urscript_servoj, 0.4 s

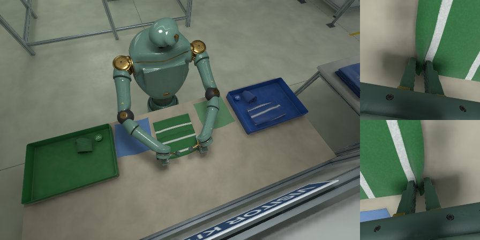R joints 84 17 -84 53 112 -102 -21, 607 -158 14, -8 1 -100, 100 -2 -8, 15. L joints 83 4 -80 41 108 -104 -23, 613 87 14, -7 -1 -100, -100 4 7, 16. Torso joints 276. Base. Camera 879 -190 1094, -42 19 -89, 33 94 4
servoj([1.4640, 0.2937, -1.4746, 0.9196, 1.9553, -1.7823, -0.3701]) # right
rq_move(219) # right
servoj([1.4472, 0.0754, -1.3983, 0.7224, 1.8797, -1.8106, -0.4048]) # left
rq_move(218) # left
set_torso([0.276])
set_base([0.000, 0.000, 0.0000])

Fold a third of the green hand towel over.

servoj([1.4553, 0.3240, -1.4788, 0.9831, 1.9421, -1.7674, -0.3440]) # right
rq_move(238) # right
servoj([1.4380, 0.1118, -1.4085, 0.8083, 1.8673, -1.8038, -0.3583]) # left
rq_move(237) # left
set_base([0.000, 0.000, 0.0001])
